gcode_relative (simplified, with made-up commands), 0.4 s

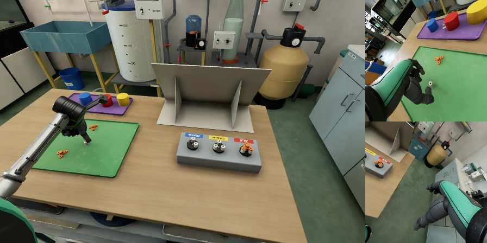R 381 -321 257, -1 0 -100, 100 0 -1, 96, tips 15 -12 123, 21 106 124, 4 106 125, -13 107 122, -28 104 102. L 433 531 43, -1 1 -100, -41 -91 0, 24, tips 17 -21 107, 16 -76 108, 6 -44 74, -10 -41 66, -21 -39 59. Base. Head 17 39. Camera 103 25 531, 71 23 -66, 30 -96 -1

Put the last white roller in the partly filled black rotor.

T2 G91 G1 X-0.9 Y0.8 Z-7.0 A0.3 B0.1 C-0.8 S17.5
T2 M100 (thumb) -0.9 1.5 -0.1
T2 M100 (index) 0.1 3.4 -0.1
